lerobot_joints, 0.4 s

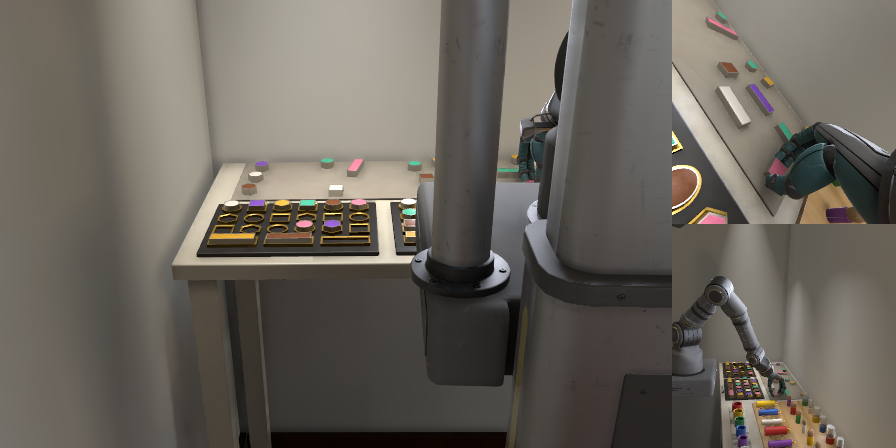R joints 50 39 41 133 12 -16 -50, 443 -9 20, 1 -1 -100, 97 24 0, 19, tips 12 25 104, 18 56 105, 3 56 105. Torso joints 501. Base. Camera -618 224 430, 91 7 -42, 7 -100 -2
{"j1.pos": 50.4, "j2.pos": 38.8, "j3.pos": 41.1, "j4.pos": 132.5, "j5.pos": 12.0, "j6.pos": -15.8, "j7.pos": -49.6, "grip.pos": 24, "thumb_x.pos": 12.5, "thumb_y.pos": 24.5, "thumb_z.pos": 104.5, "index_x.pos": 17.7, "index_y.pos": 55.8, "index_z.pos": 105.3, "middle_x.pos": 3.5, "middle_y.pos": 56.4, "middle_z.pos": 105.1, "t1.pos": 501.4, "forward.pos": 0.0, "left.pos": 0.0, "turn_left.pos": 0.0}

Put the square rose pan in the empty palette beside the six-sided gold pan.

{"j1.pos": 51.9, "j2.pos": 32.6, "j3.pos": 44.7, "j4.pos": 134.3, "j5.pos": 13.0, "j6.pos": -11.3, "j7.pos": -47.9, "grip.pos": 5, "thumb_x.pos": 13.3, "thumb_y.pos": 35.4, "thumb_z.pos": 101.7, "index_x.pos": 17.2, "index_y.pos": 48.8, "index_z.pos": 103.3, "middle_x.pos": 3.6, "middle_y.pos": 53.2, "middle_z.pos": 104.3, "t1.pos": 501.4, "forward.pos": -0.1, "left.pos": 0.1, "turn_left.pos": 0.0}
